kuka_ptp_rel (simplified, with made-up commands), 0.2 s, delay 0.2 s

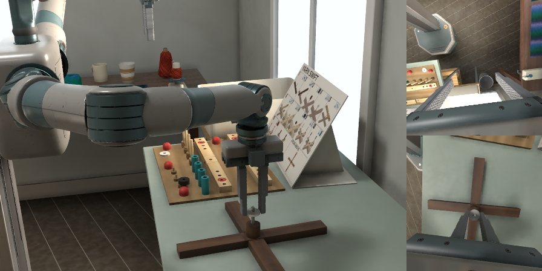R joints 111 65 -116 105 -84 81 -53, 556 -441 91, 0 0 -100, 100 1 0, 32. L joints 2 118 13 103 121 -97 18, 424 541 345, 0 0 -100, 0 100 0, 128. Torso joints 624. Base. Camera 267 -1494 673, 16 93 -34, 98 -18 -4

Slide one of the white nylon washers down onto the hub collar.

R: PTP_REL {A1 -1.04, A2 -0.09, A3 -0.19, A4 -0.07, A5 -0.65, A6 -1.02, A7 0.10}
R: GRIP(22.5)
